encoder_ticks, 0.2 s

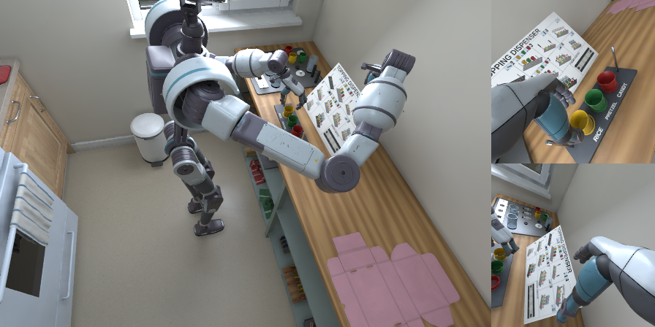R joints 79 48 -53 97 83 -77 -8, 723 -194 1230, 1 -1 -100, 64 77 0, 119, tips 21 -14 152, 30 130 154, 6 130 155. L joints 29 33 -33 122 37 -80 10, 551 80 950, 0 1 -100, -79 61 1, 63, tips 21 -16 153, 30 -99 155, 5 -100 154. Torso joints 562. Base. Camera -134 -870 2012, 24 51 -83, 94 -34 7
2951,2591,1443,3149,2998,1176,1962,119,21,-14,152,30,130,154,6,130,155,2383,2424,1673,3442,2463,1134,2165,63,21,-16,153,30,-99,155,5,-100,154,562,0,0,2048

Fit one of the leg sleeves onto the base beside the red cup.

2951,2590,1442,3148,2997,1176,1962,119,21,-14,152,30,130,154,6,130,155,2436,2431,1698,3444,2529,1089,2158,49,21,-25,153,30,-91,155,5,-91,154,562,0,0,2048
